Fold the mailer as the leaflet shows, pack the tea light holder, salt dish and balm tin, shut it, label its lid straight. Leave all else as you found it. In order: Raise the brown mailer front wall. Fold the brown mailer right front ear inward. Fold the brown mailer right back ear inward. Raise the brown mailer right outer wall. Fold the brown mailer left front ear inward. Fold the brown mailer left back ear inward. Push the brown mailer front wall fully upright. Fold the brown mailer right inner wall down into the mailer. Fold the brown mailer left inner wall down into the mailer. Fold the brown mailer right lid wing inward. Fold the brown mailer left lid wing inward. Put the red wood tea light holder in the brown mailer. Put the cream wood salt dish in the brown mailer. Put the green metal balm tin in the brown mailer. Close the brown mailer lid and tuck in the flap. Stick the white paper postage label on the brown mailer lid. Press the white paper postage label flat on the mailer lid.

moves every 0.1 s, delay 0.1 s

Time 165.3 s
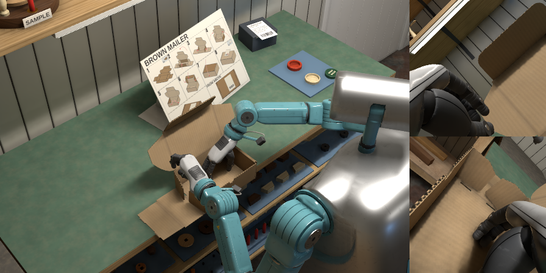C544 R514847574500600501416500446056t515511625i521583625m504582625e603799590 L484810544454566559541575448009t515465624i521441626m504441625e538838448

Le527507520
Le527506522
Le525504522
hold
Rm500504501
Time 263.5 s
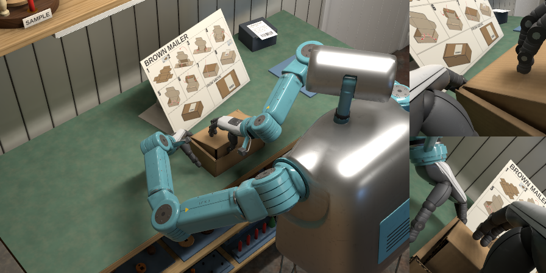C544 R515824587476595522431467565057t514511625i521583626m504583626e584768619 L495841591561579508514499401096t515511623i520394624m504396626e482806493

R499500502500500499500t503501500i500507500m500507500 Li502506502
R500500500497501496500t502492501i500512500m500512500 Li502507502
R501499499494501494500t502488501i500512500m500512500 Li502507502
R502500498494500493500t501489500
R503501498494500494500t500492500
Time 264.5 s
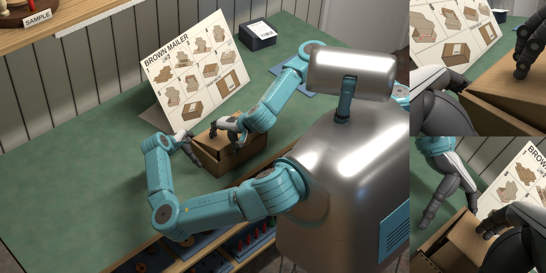C544 R518825585493599507428490569087t515497625i521598626m504599625e586768620 L495841591561579508513499401096t515511623i522400625m504396626e483806493

R502508498497500497500m501497500 Li499496499
R501507498498500498500i500498500
R501506498m500496500 Li500497499
R501504498499500499500m500495500
Ri500501500
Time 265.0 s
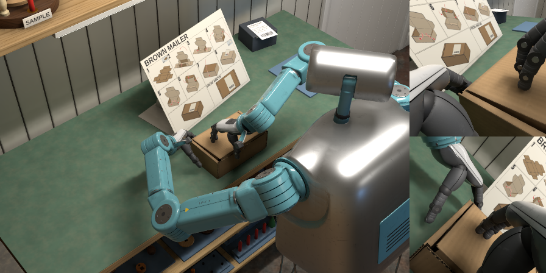C544 R519828584496600504428494569086t515497625i521596626m504599625e586770620 L495841591561579508513499401096t515511623i521396625m504396626e483806493

Ri500501500
Rm500495501
R501503499
R501504499
R500505500
R500504500
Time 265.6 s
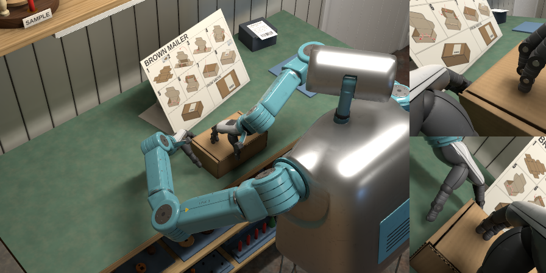C544 R519829584496600504428495569085t515497625i521597626m504596625e586770620 L495841591561579508513499401096t515511623i521396624m504396626e483806493

hold
R500504499
Rm500498500
R501504500m501499500
hold
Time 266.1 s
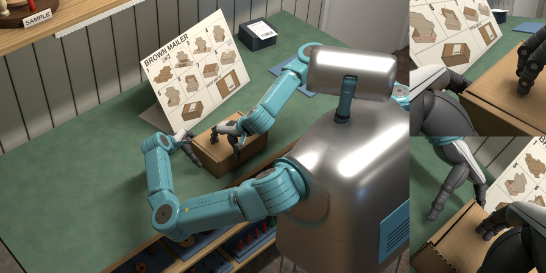C544 R519830584496600504428494569084t515497625i521597626m504596625e586770620 L495841591561579508513499401096t515511623i521396624m504396626e483806493

Rm501499501
Rt500498499m500497501 Lt500498501i500501501
R501491500t500504500i500495500m500492501 L492497495500498500500t500490501i500509501m500505500
R502472500t500510500i500489500m500487501 L480493487501495500500t500485501i500515501m500511500
R508461505t500511500i500489500m500488500 L472486480501495500500t500488500m500511500
R519465513t500510500i500489500m500488500e519478515 L471480475500497500500i500510500m500511500
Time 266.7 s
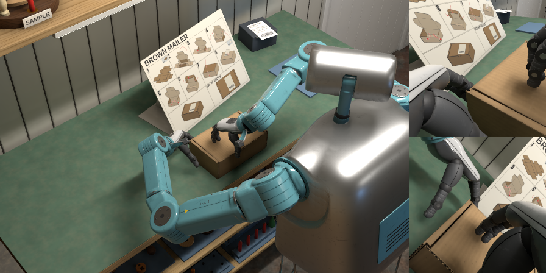C544 R520822584496600504428495569070t515503625i521589626m504586626e587766621 L490839588561579511517500402080t515501625i521408626m504404626e481805488

R529472520499501499500t500509500i500489500m500488500e529481520 L477475474500494500500i500499500m500511500
R534476524t500510500i500489500m500495500e535486521 L487471474500488500500t500499498m500512500
R536478524499501499500t500509500i500494500m500495500e540487520 L495467474500484500500t500493500m500512500e493477457
R536479525499502499500t500509500i500494500e542487518 L499466474499483500500t500488500m500512500
R536478525t500502499i500496499m500496499 L500465474498485503500t500489500i500499500m500513500
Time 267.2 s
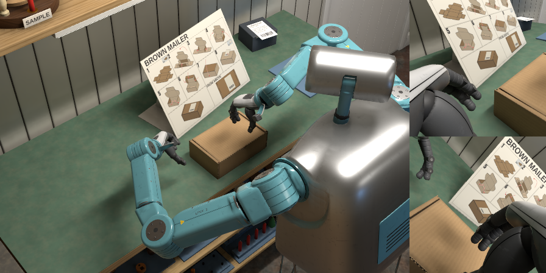C544 R536808595497600502429496570042t515517625i521575626m504573626e606758632 L482823574557579523536501407062t515492625i521409626m504422626e477794468

R536478525500501499500t501512497i500488498m500494498 L502465475495490508500t500490500m500513500
R536479525499501499500t500502500i500498500m500499500 L502463476492493512500t500490500m500513500
R536479525499502499500t500509499i500496500m500498500 L502464476491494513500t500490500i500499500m500506500
R536479525t499497501i500505501m500503501 L502465475491494513500t500490500m500505500
R536478525500501499500e551492499 L502465475491494514500t500490500
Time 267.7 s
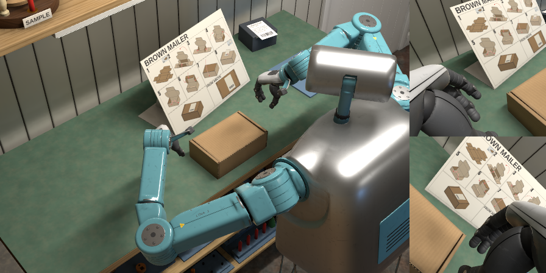C544 R555797609498600501431498572026t515527624i521567625m504569625e632754638 L482805561537590521552499415038t515475625i521408626m504439626e476781459

R536478525499501498500 L503464475490494514500t500500499i500501500m500502499
R537479524499501498500 L503464475490494514500t501494498i500508500m500504498
R536479525499502499500 L503464476490494513500t500499500i500501500m500501500
R536479525 L503465476490495513500i500504500
R536478525500501499500 L503470479491496512500t499500501i500508500
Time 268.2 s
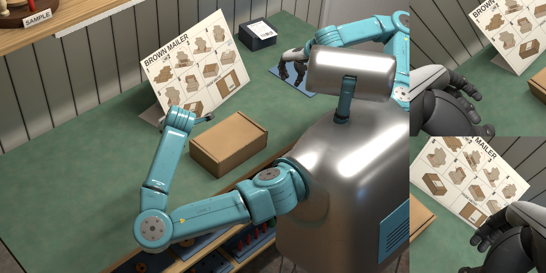C544 R574785623499600500432500574034t515523624i521571625m504572625e659753634 L483786547512599508563499422027t516468624i521411626m504442625e473772462

R536478524500501499500 L502477484493497509500t500498500i500510500e496484512
R527484518499501499500 L501486491495498505500t500496500i500510500e498486508
R512493509 L501494497498499502500i500512500e499494504
L500499500i500513500
Li500514500
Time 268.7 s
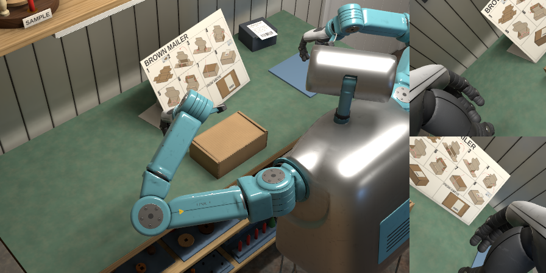C544 R587778632500600499433501574034t515523624i521571625m504572625e670755630 L483778541500600500566500425016t515465624i521427626m504442626e472767465

Lt500498499i500507499m500501499
Lt501487496i500507497m500504498 B503496500
Lt500501500i500505500m500499500 B509484500
Lt500497499i500505500m500501500 B517470500
Lt501492497i499508498m500503499 B523460499
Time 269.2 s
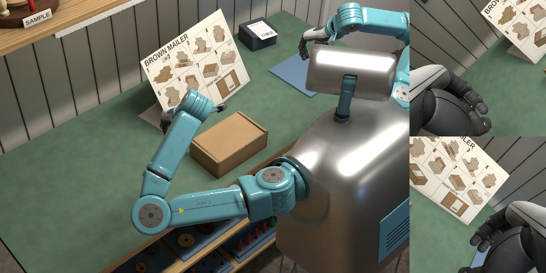C544 R588777635501600500433501574034t515523624i521571625m504572625e672755637 L484778545500600501566500425004t516460623i521440625m504443625e474767473

Lt500504501i500501500m500498500 B525456499
Lt499507502i500498501m500497501 B523459500
B518468500
B511481500
hold
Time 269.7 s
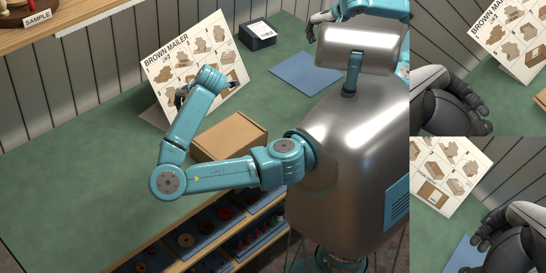C544 R596778659500600499433501575034t515523624i521571625m504572625e679755658 L493778569500600500566500425007t515464624i521442625m504442625e481767494

hold
hold
hold
hold
hold
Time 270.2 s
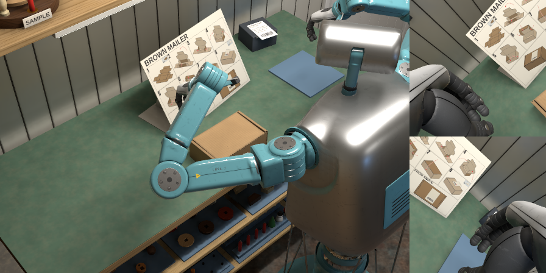C544 R596778659500600499433501575034t515523624i521571625m504572625e679755657 L493778569500600500566500425008t515465624i521442625m504442625e481767493

hold
R495510518505501503500
R490520537510503507500
R488524545512504508500
R487524545512503508500
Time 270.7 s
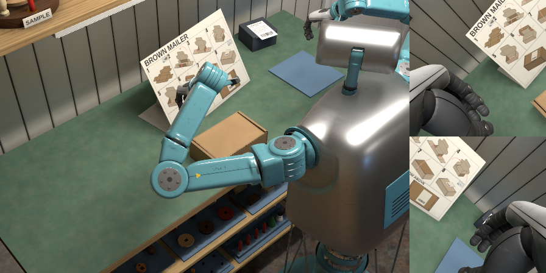C544 R593783669494600508436491576034t515523624i521571625m504572625e681759657 L493778569500600500566500425008t515465624i521442625m504442625e481767493

R487524544512503508500
R488524544513504509500
R488524545513504509500
R487524545513503509500
R487525545513503509500
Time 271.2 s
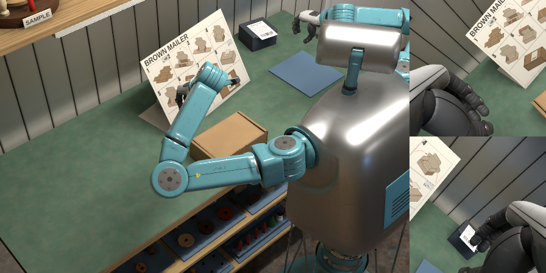C544 R585795693481594529444465575034t515523624i521571625m504572625e681766657 L493778569500600500566500425008t515465624i521442625m504442625e481767494

R487525545513503508500e489511506
R487525545512504508500
R487524545512504509500
R487525545513503509500
R487525544513503509500
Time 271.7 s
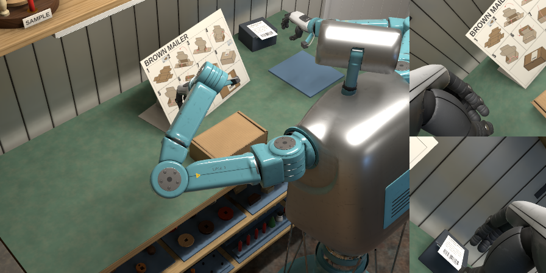C544 R577808718470582549456442569034t515523624i521571625m504572625e672774661 L493778569500600500566500425008t515465624i521442625m504442625e481767494

R487527541513503509500
R488531537513503509500
R491540527514502509500e469537498
R494545516514501508500e471538494
R496531506510500505500
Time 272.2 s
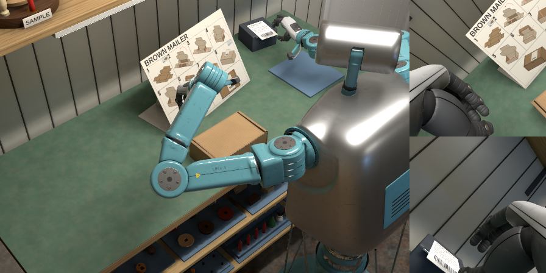C544 R571824737461563568469422554034t515523624i521571625m504572625e658792661 L493778569500600500566500425008t515465624i521442625m504442625e481767493

R498513501
hold
hold
R496503507
R492505514
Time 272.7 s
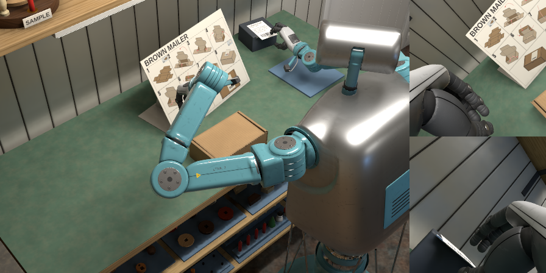C544 R570830738459557571472418550034t515523624i521571625m504572625e654795660 L493778569500600500566500425008t515465624i521442625m504442625e481767494

R491503515499501500500
R492501513
R493500512
R494500511
hold
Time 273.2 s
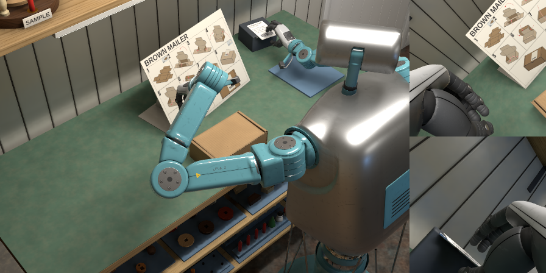C544 R565831745460558571472418551034t515523624i521571625m504572625e646796660 L493778569500600500566500425008t515465624i521442625m504442625e481767494

R499500502
hold
hold
Rt500503500i500497500m500497500
Rt500506500i500495500m500495500
Ri500494500m500495500
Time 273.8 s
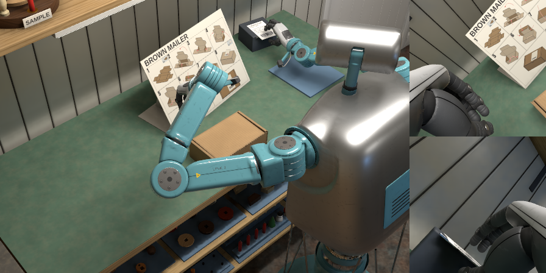C544 R565831746460558571472418551031t515524624i521570626m504570625e645796660 L493778569500600500566500425008t515465624i521442625m504442625e481767494

Rt500505500i500494500m500495500
Rt500504500i500494500m500495500
Rt500504500i500494500m500495500
Rt500504500i500494500m500495500
Rt500504500i500494500m500495500
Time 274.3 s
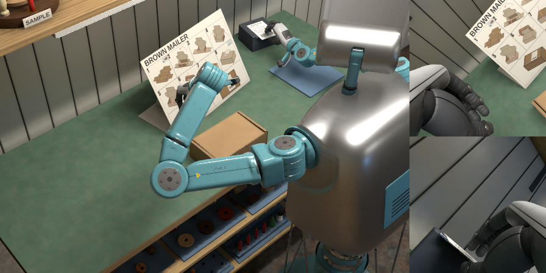C544 R565831746460558571472418551015t515531624i521560626m504562626e645796660 L493778569500600500566500425008t515465624i521442625m504442625e481767493

Rt500504500i500494500m500495500
Rt500504500i500494500m500494500
Rt500504500i500495500m500494500
Rt500503500i500498499m500494500
Rt500504499i500495498m500499499
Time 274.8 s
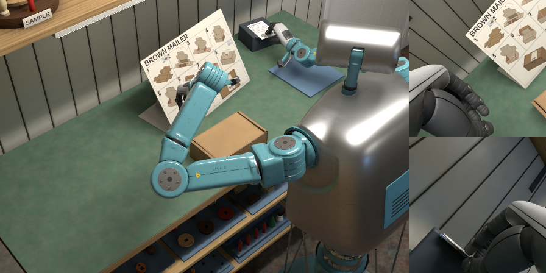C544 R565831746460558571472418551003t515536625i521553626m504554626e645796660 L493778569500600500566500425008t515465624i521442625m504442625e481767493

Rt501512496i500491496m500498498
Rt502520492i499488494m500496496
Rt502520492i499488494
Rt502518493i499488494
Rt502516493
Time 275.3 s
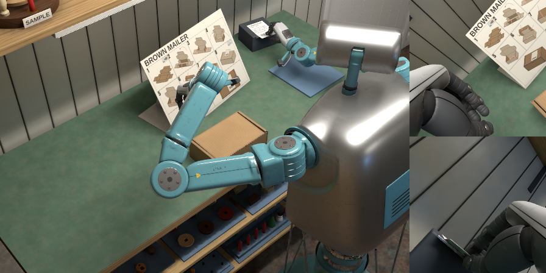C544 R565830746460557571473418550000t515539624i522551626m504552624e645796660 L493778569500600500566500425008t515465624i521442625m504442625e481767493

Rm500497499
Rt501515494i497486494
hold
hold
hold
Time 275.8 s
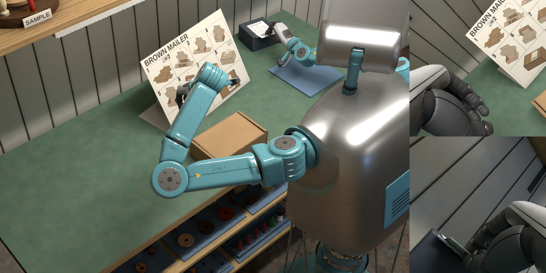C544 R565830746460557572473418550000t516540623i522552626m504553624e645796660 L493778569500600500566500425008t515465624i521442625m504442625e481767493

R500498497500499499500 L500500500
R500491495
R501485493499499499500 L501500499
R503480492
R504475493e516484505
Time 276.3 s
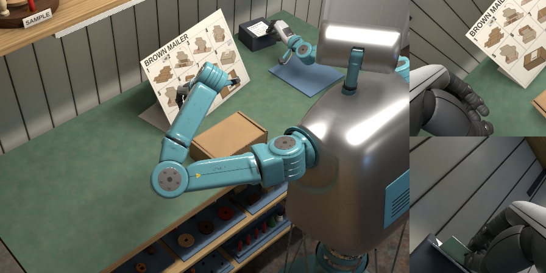C544 R566825744460558571471418550000t515541623i522550625m504553625e650794661 L493778568500600500566500425008t515465624i521442625m504442625e481767493

R504471493
R503469490
R502470484
R499473474
R497476465
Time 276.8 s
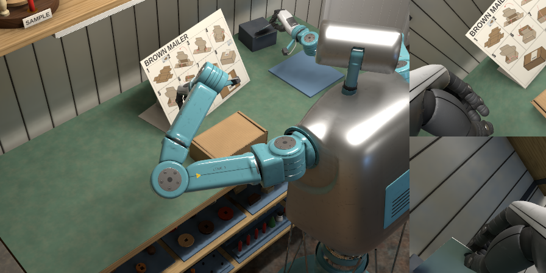C544 R567809736460558571471419550000t515541623i522550625m504553625e659785662 L493778568500600500566500425008t515465624i521442625m504442625e481767493

R495478459e513489500
R494478456e510490500
R493479454e506493500
R493479454e503495500
R493479455e499496501
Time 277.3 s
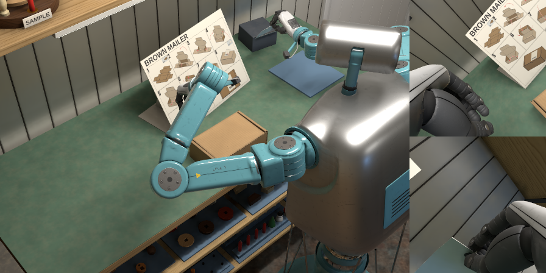C544 R564798712460558571471419550000t515541623i522550625m504553625e664781662 L493778568500600500566500425008t515465624i521442625m504442625e481767493

R493479455t502513495i498487494m501495498e496497502
R493479454e491498503
R493479454e487498504
R492479455
R492479455
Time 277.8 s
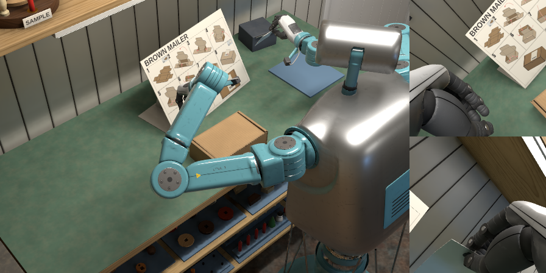C544 R562787688460558571471419550000t516540623i524548625m505554625e659780664 L493778568500600500566500425008t515465624i521442625m504442625e481767493

R493479454
R494480457
R496487473
Re491496501
hold
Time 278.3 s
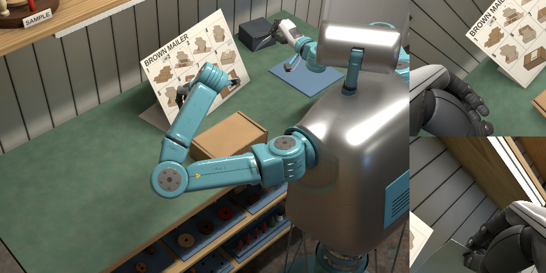C544 R560779671460558571471419550000t516540623i524548625m505554625e648780665 L493778568500600500566500425008t515465624i521442625m504442625e481767493

Rt502514494i495488493m500494496
B499501500
B493505500
B482513500
B470521500
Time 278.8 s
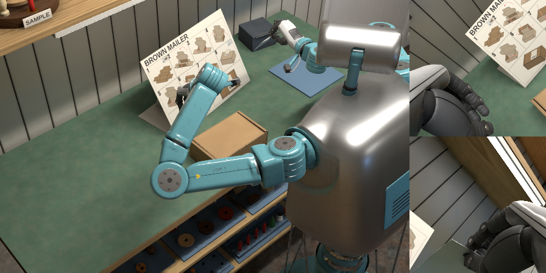C544 R560780668460558571471419551000t516540623i524548624m505554624e648779661 L493778565500600500566500425008t515465624i521442625m504442625e482767489

B461528500
Rt503514495 B455532501
B453533501
B455531500
R500500500 B461527500
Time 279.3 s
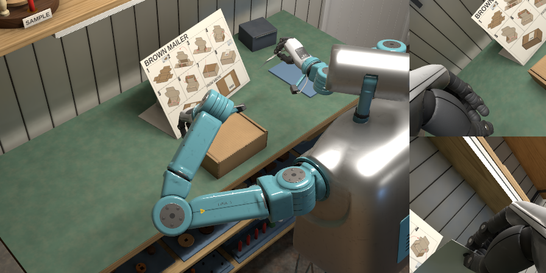C544 R563779638460558571471418550000t516540623i524548624m505553624e651779632 L496778535500600500566500425008t515465624i521442625m504442625e485767460

B471521500
B483513500
hold
hold
hold
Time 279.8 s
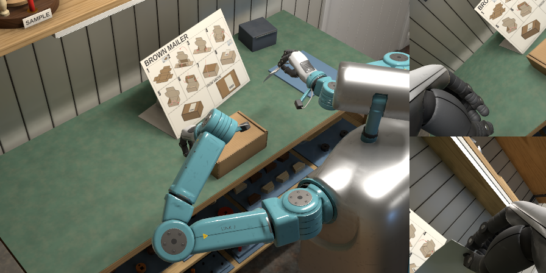C544 R564779628460558571471419550000t516540623i524548624m505553624e652779622 L497778525500600500566500425008t515465624i521442625m504442625e486767449

hold
Rt504514494
hold
hold
R487509490500498500500 L501506514502507501500
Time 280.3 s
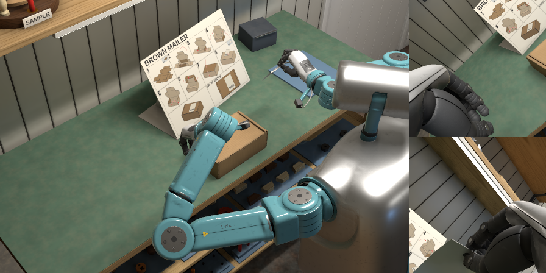C544 R564779628460558571471419550000t516540623i524548624m505553624e652779622 L497778525500600500566500425008t515465624i521442625m504442625e486767450

R474517479500496500500 L502512528505515501500
R467521475500494500500e465515495 L501515535506518501500
R467521475500494500500e467513494 L502514535506519502500
R468521475500494501500e468513492 L503514535506519502500
R468521475500494501500e469514490 L502514535507518502500
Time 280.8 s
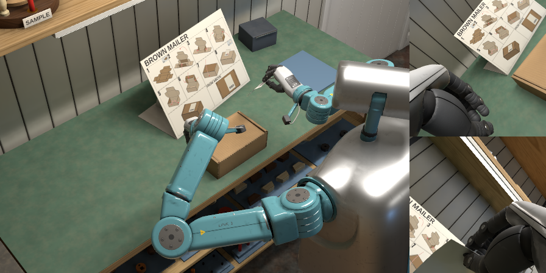C544 R549789615453558567467418547000t516540623i524548624m505553624e636787619 L498785542499600509540509409008t515465624i521442625m504442625e485773455

R468521475500494500500e470514489 L501515535507518502500
R468521475500494500500e471513487 L502514535507519502500
R468521475500495500500e472512486 L502514535507519501500
R469520478500495500500e475511485 L502514535506518501500
R475517489500496500500e484508490 L502515534506518502500
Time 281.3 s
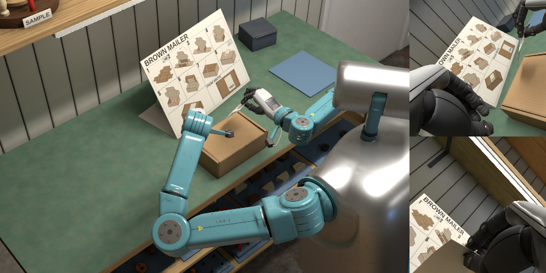C544 R532800602447558562462418544000t516540623i524548624m505553624e620793611 L499792561501598520508520402008t515465624i521442625m504442625e486781464

R482513501 L502514535507518502500
R490507505 L502515535507518502500
R497502502500499500500 L501514535506518502500
Rt505514495i495488494m500494497 L501514534506518502500
L502514535506518502500
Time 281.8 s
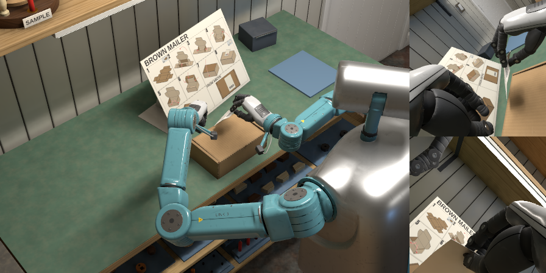C544 R527804602446558561462418543000t517540623i525548624m505553624e618795610 L499800580506595530474530408008t515465624i521442625m504442625e488788478

L502515535506518502500
Rt503512496i493490495m500495498 L501514532506517502500
Rt502509497i493492496m500496498 L500508520504511501500
Ri495492496 L500502507
Ri500493497m500498499
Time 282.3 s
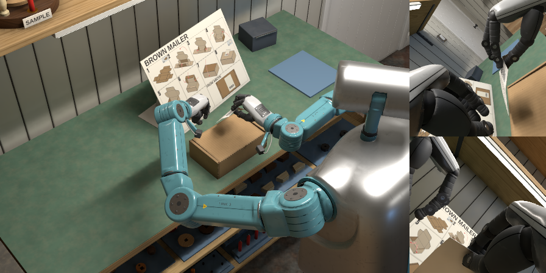C544 R527804602446558561462418543000t517540623i519550624m505551623e619795610 L500805593512593534454536419008t515465624i521442625m504442625e492791492

hold
R500502501
R500510501
R501519500t501511496i499491496
R502522498
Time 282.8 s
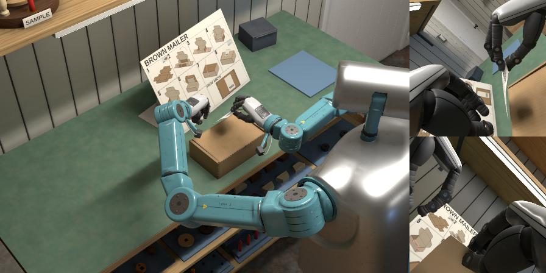C544 R527808602446558561462418543000t518540623i521550625m505552624e619797609 L500805593512593535454536419008t515465624i521442625m504442625e492791492

R503520497t501512496i499490496e502508496
R504518495m500497499e501507497
R505516494e501507497
R505515494t501513495i498489495
R506514494i498488495m500496498
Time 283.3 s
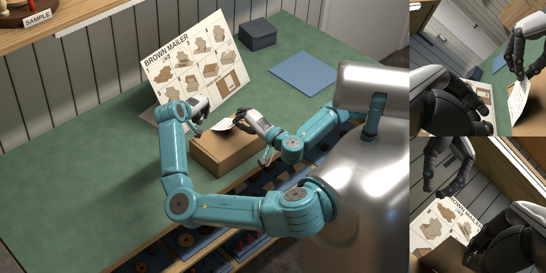C544 R529817600445557561462418543000t518540623i521550625m505552624e620801607 L500805593512593535454536419008t515465624i521442625m504442625e492791492

R506514493
R506514493
R505513494t501514495
R504512495t501515494
R502508497
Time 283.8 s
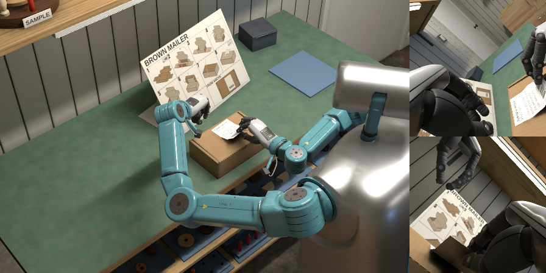C544 R532824597446558561462418543000t517540623i521550625m505552624e622806605 L500805593512593535454536419008t515465624i521442625m504442625e492791492

Rt500515494i498487494
hold
hold
R499500499500502500500i502488495
R498500498500504500500
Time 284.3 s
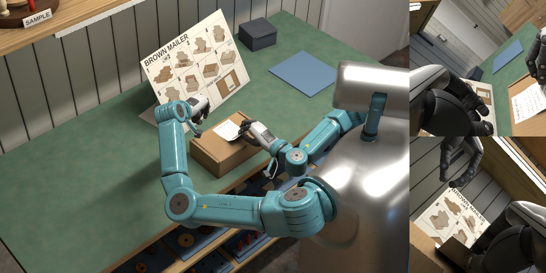C544 R532825596446558562462418543000t515540623i517550625m505552624e621806605 L500805593512593535454536419008t515465624i521442625m504442625e492791492

R498500498500505500500
R498500498500504500500e491500495
hold
R499500499500501500500
hold
